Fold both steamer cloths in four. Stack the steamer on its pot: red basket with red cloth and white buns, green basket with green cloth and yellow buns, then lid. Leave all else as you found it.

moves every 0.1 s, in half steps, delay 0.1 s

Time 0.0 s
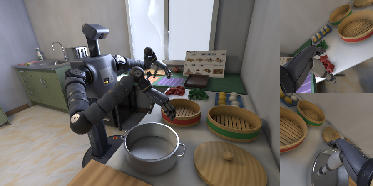C523 R519592399500600500591500458096t515488623i521606624m504606625r487607622l472604602e433582376 L536584521500600500409500542096t515512623i521394624m504394625r488393622l472396602e510577601

hold
B500500502
B500500507
B500500514
B500500521
R501500502 L499500503 B500500528
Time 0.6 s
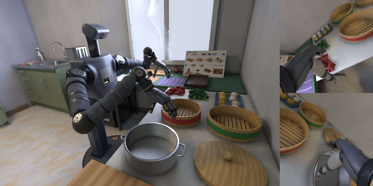C523 R522592402500600500592500461096t515488623i521606624m504606625r487607622l472604602e438582377 L535584525500600500408500539096t515512623i521394624m504394625r488393622l472396602e507577604

R501500502 B500500535
B500500542
B500500548
R501500502 B500500553
L499500503 B500500559
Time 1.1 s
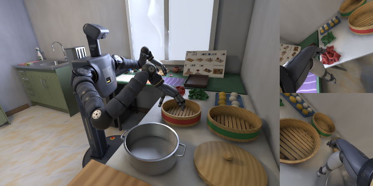C523 R538592422500600500597500477096t515488623i521606624m504606625r487607622l472604602e458582383 L531584545500600500403500524096t515512623i521394624m504394625r488393622l472396602e490577618

B500500564
R499498503 B500500568
B500500572
B500500576
B500500580
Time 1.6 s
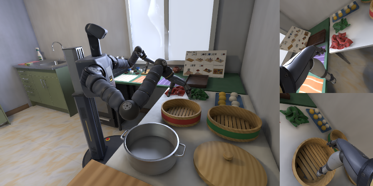C523 R555592457500600500600500502096t515488623i521606624m504606625r487607622l472604602e488582399 L517584574500600500400500498096t515512623i521394624m504394625r488393622l472396602e458577635

B500500582
B500500584
B500500586
R500500500 B500500587
B500500587
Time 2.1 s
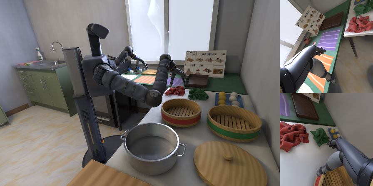C523 R563592504500600500594500533096t515488623i521606624m504606625r487607622l472604602e517582429 L490584604500600500405500467096t515512623i521394624m504394625r488393622l472396602e416577644

B500500586
B500500586
B500500585
B500500583
B500500580
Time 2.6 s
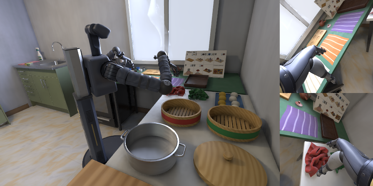C523 R556592552500600500580500560096t515488623i521606624m504606625r487607622l472604602e536582466 L456584624500600500420500440096t515512623i521394624m504394625r488393622l472396602e373577639

B500500576
B500500573
B500500569
B500500564
B500500558
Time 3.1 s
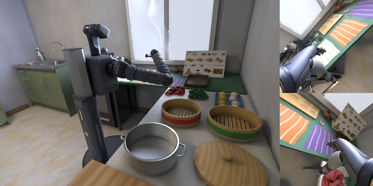C523 R538592588500600500561500579096t515488623i521606624m504606625r487607622l472604602e542582500 L423584632500600500439500421096t515512623i521394624m504394625r488393622l472396602e339577624

R501500497 B500500553
B500500548
B500500542
B500500535
R502500499 L503500501 B500500528
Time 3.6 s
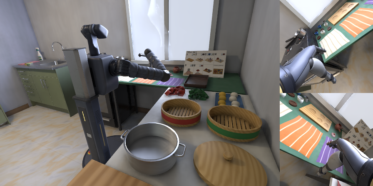C523 R523592609500600500547500588096t515488623i521606624m504606625r487607622l472604602e541582522 L402584632500600500453500412096t515512623i521394624m504394625r488393622l472396602e320577611

B500500521
B500500514
R503500498 L502498499 B500500507
hold
L502500499
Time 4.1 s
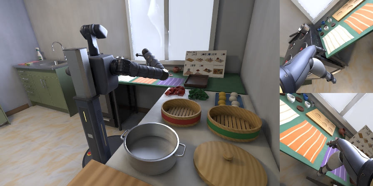C523 R518592614500600500543500590096t515488623i521606624m504606625r487607622l472604602e540582528 L396584632500600500457500410096t515512623i521394624m504394625r488393622l472396602e316577607

hold
hold
hold
R500496500 L500494500
R500484500e500484500 L500482500e500484500
R500466500e500466500 L500468500e499466498
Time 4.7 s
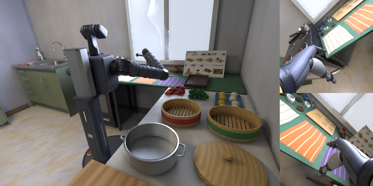C523 R518591613500600500543500590096t515488623i521606624m504606625r487607622l472604602e540581528 L396583632500600500457500410096t515512623i521394624m504394625r488393622l472396602e316576607

R500452500e500454500 L500454500e500454500
R499444498e499450503 L499444498e505452504
R500444500e500450504 L500444500e505452504
R500454500e500454500 L500454500e501454502
R500460500e500458500 L500460500e499458498
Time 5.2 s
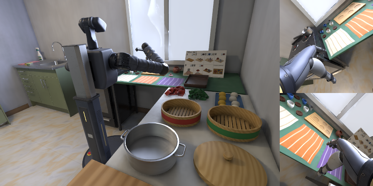C523 R518577613500600500543500590096t515488623i521606624m504606625r487607622l472604602e540568528 L396569632500600500457500410096t515512623i521394624m504394625r488393622l472396602e317563608

R500458500e500458500 L500458500e500458500
R500456500e500458500 L500458500e500458500
R500462500e501460497 L500462500e499458498
R500474500e500466496 L500474500e493464493
L499488498
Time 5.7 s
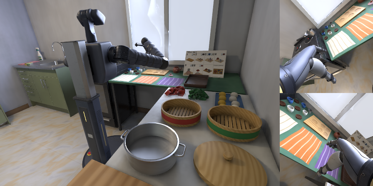C523 R518567614500600500543500590096t515488623i521606624m504606625r487607622l472604602e540557528 L396560632500600500457500410096t515512623i521394624m504394625r488393622l472396602e316553607

R499498498
L500500500
hold
hold
B501500500
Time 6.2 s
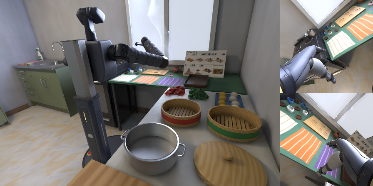C523 R518567613500600500543500590096t515488623i521606624m504606625r487607622l472604602e540557528 L396559632500600500457500410096t515512623i521394624m504394625r488393622l472396602e316552607

B508500500
B521500500
B535500500
B547500500
B556500500
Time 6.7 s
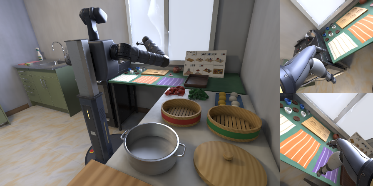C523 R524567625500600500543500590096t515488623i521606624m504606625r487607622l472604602e546557540 L402559643500600500457500410096t515512623i521394624m504394625r488393622l472396602e322552619

R502502503 B561500500
B562500500
B560500500
B555500500
B547500500
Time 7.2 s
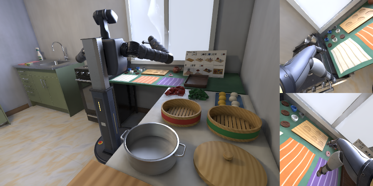C523 R538567654500600500543500590096t515488623i521606624m504606625r487607622l472604602e559557568 L416560673500600500457500410096t515512623i521394624m504394625r488393622l472396602e335552647

B536500500
B522500500
hold
B500500496
B499500489
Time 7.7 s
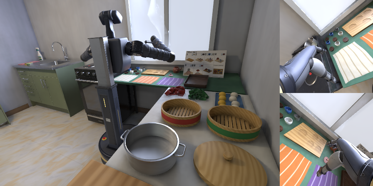C523 R542567663500600500543500590096t515488623i521606624m504606625r487607622l472604602e564557577 L420559682500600500457500410096t515512623i521394624m504394625r488393622l472396602e340552657

B500500481
B500500473
R505502501 B500500466
L503498498 B500500460
B500500455
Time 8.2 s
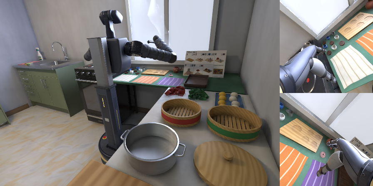C523 R553567651500600500552500585096t515488623i521606624m504606625r487607622l472604602e565557563 L434559683500600500448500415096t515512623i521394624m504394625r488393622l472396602e351552666

R501500497 B500500448
B500500442
B500500437
B500500433
B500500428
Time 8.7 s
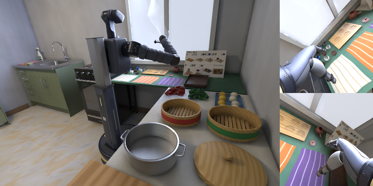C523 R571567623500600500569500572096t515488623i521606624m504606625r487607622l472604602e564557534 L461559679500600500431500428096t515512623i521394624m504394625r488393622l472396602e377552682

B500500424
L502500499 B500500421
B500500419
R501500497 B500500416
B500500414
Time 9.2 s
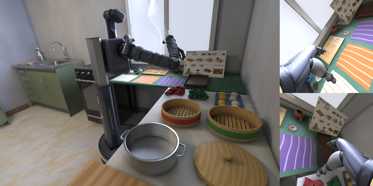C523 R585567580500600500587500549096t515488623i521606624m504606625r487607622l472604602e552557497 L496559666500600500413500451096t515512623i521394624m504394625r488393622l472396602e417552692

B500500413
B500500414
B500500414
B500500415
B500500416
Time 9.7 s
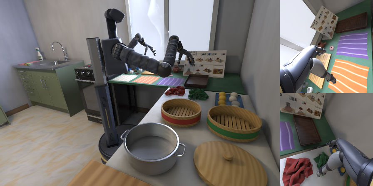C523 R585567531500600500598500519096t515488623i521606624m504606625r487607622l472604602e528557463 L528559641500600500402500481096t515512623i521394624m504394625r488393622l472396602e461552691

B500500418
B500500421
B500500425
B500500429
L498500501 B500500433
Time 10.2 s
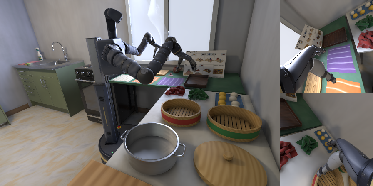C523 R572567489500600500600500490096t515488623i521606624m504606625r487607622l472604602e498557440 L548559611500600500400500510096t515512623i521394624m504394625r488393622l472396602e498552678

R499500503 B500500438
B500500443
B500500449
L499500503 B500500455
R501498502 B500500462
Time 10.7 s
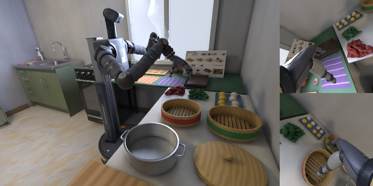C523 R555567463500600500596500470096t515488623i521606624m504606625r487607622l472604602e473557430 L557559586500600500405500530096t515512623i521394624m504394625r488393622l472396602e521552662

B500500468
B500500475
B500500482
R501500502 L499500503 B500500490
hold
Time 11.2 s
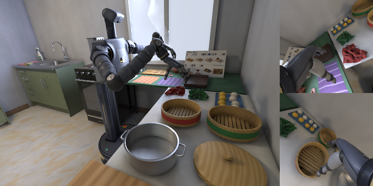C523 R547567453500600500593500462096t515488623i521606624m504606625r487607622l472604602e463557427 L559559576500600500407500538096t515512623i521394624m504394625r488393622l472396602e529552655

hold
R499500517500496500500t500501500i500499500m500499500r500499500l500499500 L502502499500504500500t500499500i500501500m500501500r500501500l500501500
R498500534500492500500t500505501i500497501r500496500l500497501 L504504495500506500500t500495501i500503501r500504500l500503501
R497502553500488500500t500502501m500497500r500497500l500498501 L507506493500510500500t500497501m500503500r500503500l500502501
R498504569500484500500t500510503i500493502r500494500l500497502 L511510491500514500500t500490503i500507502r500506500l500503502
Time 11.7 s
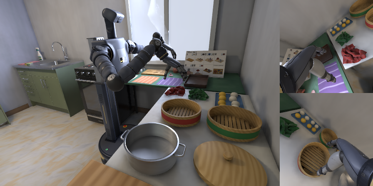C523 R547567460500600500595500467096t515491624i521603625m504605625r488603622l472602603e465558428 L560560575500600500409500542096t515509624i521397625m504395625r488396622l472398603e529553655

R496508585500480500500t500519503i500489502m500495500r500496500 L513516490500516500500t500481503i500511502m500505500
R495512592500478500500t500505500i500495500m500495500r500495500l500496502 L513520490500518500500t500496500i500505500m500505500r500505500
R495516592500478500500i500499499m500495500r500496500l500499500 L513524487500518500500i500501499m500505500r500504500
R496520589500480500500t500494498i500500499m500495500r500495500l500497502 L513528487499516498500t500506498i500500499m500505500r500505500l500504502
R496524582500482500500t500501499i500497499m500495500r500495500l500495502 L512532485499516498500t500500499i500503499m500505500r500505500l500506503
